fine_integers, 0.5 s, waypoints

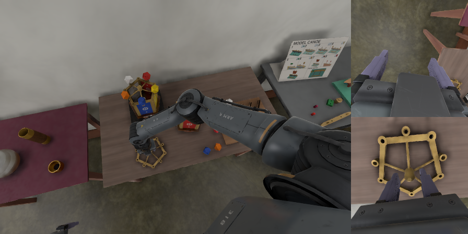R 442 -55 47, 0 -1 -100, -40 -92 1, 46. L 341 399 195, 1 0 -100, 82 -58 0, 94. Base. Camera 203 -41 957, 29 -28 -92, -69 -72 0
44228,-5509,4675,30682,-6462,-4,4576,34071,39898,19548,27882,14447,93,9400,0,0,0

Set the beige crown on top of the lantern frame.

44317,-5468,3848,30692,-6461,34,1976,34059,39917,19556,27879,14446,91,9400,6,13,-1
